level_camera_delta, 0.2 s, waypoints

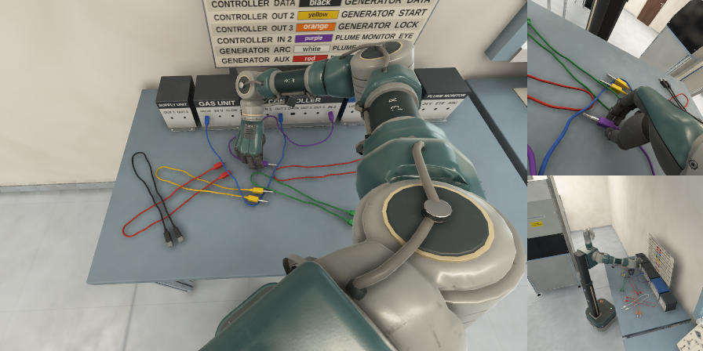R -15 626 401, 11 99 -7, -23 -4 -97, 9, tips 15 32 124, 24 56 126, 7 55 125, -10 40 66, -21 39 59. Base. Head -37 60. Camera 1441, 0 87 49, 100 0 0

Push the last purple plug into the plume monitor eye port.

R500501500500500500491t501519494i498491497m499494497r500500497l501500497 B500500500 E500500
